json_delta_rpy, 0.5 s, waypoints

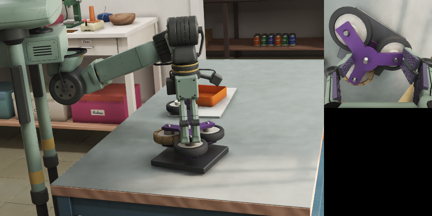R 552 -454 85, 0 0 -100, -7 -100 0, 95. Base. Camera 426 -1685 543, 5 95 -30, 99 -7 -7

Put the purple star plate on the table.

{"arm": {"position": {"x": 1.9, "y": 1.9, "z": 25.2}, "rotation": {"roll": 0.0, "pitch": 0.0, "yaw": -0.3}, "grip": 0.70}}
